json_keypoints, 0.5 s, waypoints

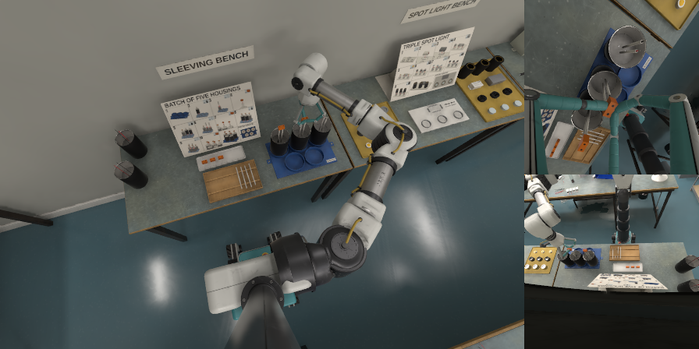R 578 -354 217, -16 0 -99, -99 -4 16, 8, tips 0 -12 163, 5 8 165, -5 8 164. Base. Camera 36 -23 1158, 35 -8 -93, -24 -97 0
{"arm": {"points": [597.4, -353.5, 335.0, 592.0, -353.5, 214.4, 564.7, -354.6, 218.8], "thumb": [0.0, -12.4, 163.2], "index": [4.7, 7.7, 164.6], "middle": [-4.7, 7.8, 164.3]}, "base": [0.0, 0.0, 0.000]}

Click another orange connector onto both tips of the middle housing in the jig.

{"arm": {"points": [599.8, -349.6, 324.6, 588.2, -353.7, 204.8, 568.5, -354.4, 208.4], "thumb": [0.0, 3.8, 154.5], "index": [-8.4, -4.9, 152.6], "middle": [8.1, -4.9, 152.5]}, "base": [0.0, 0.4, 0.000]}
